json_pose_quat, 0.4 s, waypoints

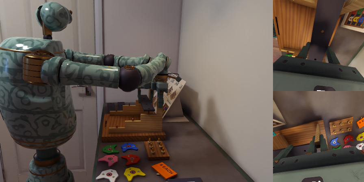R 557 -101 188, 0 0 -100, -14 -99 0, 12. L 521 28 172, 0 0 -100, 99 -13 0, 54. Base. Camera 202 -1038 504, 24 94 -24, 97 -24 2
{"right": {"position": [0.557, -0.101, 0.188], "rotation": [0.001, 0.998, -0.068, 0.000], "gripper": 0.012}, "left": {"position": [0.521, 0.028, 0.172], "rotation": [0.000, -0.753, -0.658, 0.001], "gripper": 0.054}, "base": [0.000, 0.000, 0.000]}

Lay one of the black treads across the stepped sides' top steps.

{"right": {"position": [0.558, -0.101, 0.185], "rotation": [0.002, 0.998, -0.069, 0.000], "gripper": 0.000}, "left": {"position": [0.522, 0.029, 0.158], "rotation": [0.000, -0.753, -0.658, 0.000], "gripper": 0.044}}
